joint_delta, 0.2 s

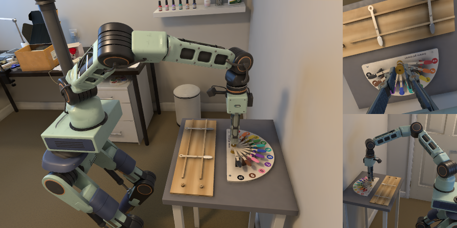R joints 38 54 60 85 -49 70 -153, 593 -21 84, 0 0 -100, -4 100 0, 24. Torso joints 294. Base. Camera 549 -745 648, -20 82 -54, 98 17 -10

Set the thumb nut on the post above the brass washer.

R502499500505500497502476 B500500500
